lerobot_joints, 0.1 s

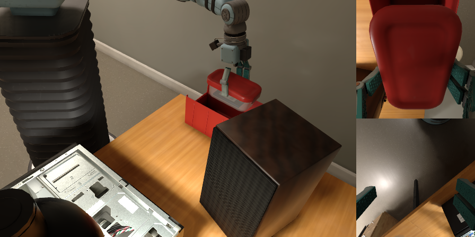R joints 70 0 45 0 -115 0, 553 -212 256, 0 0 -100, 0 100 0, 120. L joints 7 77 65 71 -80 20, 313 655 193, 14 14 -98, -71 71 0, 97. Torso joints 359. Camera 1045 375 718, -74 11 -67, 9 99 5
{"right_j1.pos": 69.7, "right_j2.pos": 0.0, "right_j3.pos": 45.4, "right_j4.pos": 0.0, "right_j5.pos": -115.1, "right_j6.pos": 0.0, "right_grip.pos": 100, "left_j1.pos": 6.8, "left_j2.pos": 77.0, "left_j3.pos": 64.5, "left_j4.pos": 71.2, "left_j5.pos": -80.1, "left_j6.pos": 20.5, "left_grip.pos": 80, "t1.pos": 358.5}

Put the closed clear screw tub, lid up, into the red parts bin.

{"right_j1.pos": 69.7, "right_j2.pos": 0.0, "right_j3.pos": 45.4, "right_j4.pos": 0.0, "right_j5.pos": -115.1, "right_j6.pos": 0.0, "right_grip.pos": 100, "left_j1.pos": 7.8, "left_j2.pos": 73.1, "left_j3.pos": 62.4, "left_j4.pos": 67.6, "left_j5.pos": -78.4, "left_j6.pos": 19.0, "left_grip.pos": 76, "t1.pos": 358.5}
